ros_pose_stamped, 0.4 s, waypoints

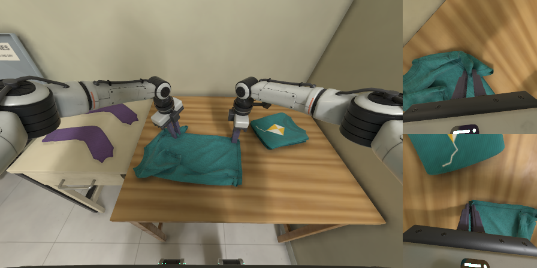R 579 -149 14, -1 0 -100, -99 12 1, 6. L 606 118 20, 11 -8 -99, 81 -57 14, 16. Base. Head 0 49. Camera 147 0 542, 66 0 -75, 0 -100 0
right_pose: {position: {x: 0.5794, y: -0.1488, z: 0.0142}, orientation: {x: 0.662, y: -0.750, z: -0.004, w: 0.004}}
right_gripper: {position: 0.0058}
left_pose: {position: {x: 0.6064, y: 0.1179, z: 0.0204}, orientation: {x: 0.886, y: 0.459, z: 0.032, w: 0.061}}
left_gripper: {position: 0.0160}
base: {forward: 0.0000, left: 0.0000, turn_left: 0.000}
head: {pan: 0.001, tilt: 0.851}

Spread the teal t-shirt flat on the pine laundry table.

right_pose: {position: {x: 0.5792, y: -0.1489, z: 0.0112}, orientation: {x: 0.662, y: -0.750, z: -0.004, w: 0.003}}
right_gripper: {position: 0.0008}
left_pose: {position: {x: 0.6071, y: 0.1182, z: 0.0202}, orientation: {x: 0.886, y: 0.459, z: 0.031, w: 0.061}}
left_gripper: {position: 0.0010}
